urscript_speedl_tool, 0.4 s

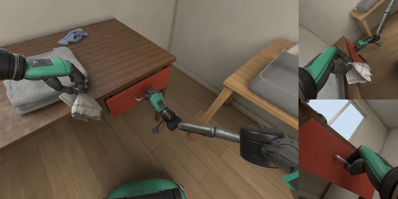R -11 537 440, -58 40 71, -27 -92 29, 0, tips 16 39 123, 21 52 126, 3 49 125, -13 54 121, -28 54 109. L -222 301 264, 13 98 11, -75 17 -63, 0, tips 15 -41 123, 21 -55 125, 5 -53 124, -13 -49 122, -28 -51 109. Base. Head -8 42. Camera 1236, 2 79 61, 100 -3 0

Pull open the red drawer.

speedl(in_tool([0.001, -0.014, -0.035, 0.00, 0.00, 0.00]), a=5) # right
rq_move(255) # right
set_thumb([0.000, 0.000, 0.000]) # right
set_index([0.000, 0.000, 0.000]) # right
set_middle([0.000, -0.003, -0.001]) # right
set_ring([0.000, 0.000, 0.000]) # right
set_little([0.000, 0.000, 0.000]) # right
speedl(in_tool([0.000, 0.000, 0.000, 0.00, 0.00, 0.00]), a=5) # left
rq_move(255) # left
set_thumb([0.000, 0.000, 0.000]) # left
set_index([0.000, 0.000, 0.000]) # left
set_middle([0.000, 0.000, 0.000]) # left
set_ring([0.000, 0.000, 0.000]) # left
set_little([0.000, 0.000, 0.000]) # left
set_base([0.000, 0.000, 0.000])
set_head([0.00, 0.00])
